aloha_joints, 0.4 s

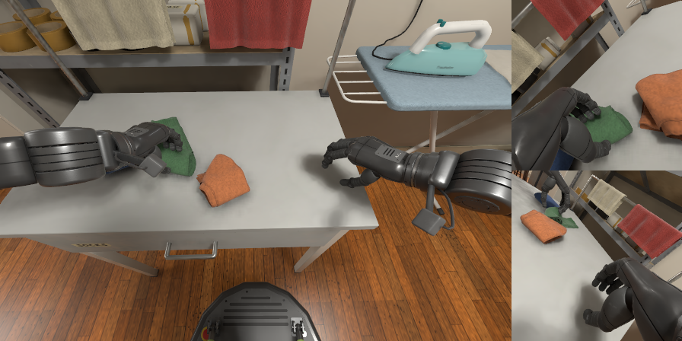R joints 125 84 -126 139 -117 23 -156, 409 -184 878, 28 27 -92, 65 65 39, 40, tips 15 19 125, 21 74 125, 4 75 125, -13 75 122, -27 77 109. L joints 128 66 -124 138 44 -56 76, 454 202 875, 19 -4 -98, -96 22 -19, 46, tips 15 -17 124, 21 -77 125, 4 -77 125, -12 -77 121, -27 -80 109. Torso joints 183. Base. Head 0 46. Camera 152 0 1254, 57 0 -82, 0 -100 0
[2.228, 1.144, -2.156, 2.406, 0.773, -0.977, 1.330, 0.47, 0.015, -0.017, 0.124, 0.021, -0.077, 0.125, 0.004, -0.077, 0.125, -0.012, -0.077, 0.121, -0.027, -0.080, 0.109, 2.189, 1.464, -2.202, 2.421, -2.042, 0.402, -2.723, 0.42, 0.015, 0.019, 0.125, 0.021, 0.074, 0.125, 0.004, 0.075, 0.125, -0.013, 0.075, 0.122, -0.027, 0.077, 0.109, 0.183, 0.000, 0.000, 0.000, -0.001, 0.797]

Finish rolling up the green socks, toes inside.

[2.089, 1.147, -2.166, 2.405, 0.550, -0.956, 1.434, 0.48, 0.015, -0.017, 0.124, 0.021, -0.077, 0.125, 0.004, -0.077, 0.125, -0.012, -0.077, 0.121, -0.027, -0.079, 0.109, 2.189, 1.464, -2.202, 2.421, -2.042, 0.403, -2.723, 0.42, 0.015, 0.020, 0.124, 0.021, 0.075, 0.125, 0.004, 0.075, 0.125, -0.012, 0.075, 0.121, -0.027, 0.077, 0.109, 0.183, 0.000, 0.000, 0.000, -0.001, 0.797]
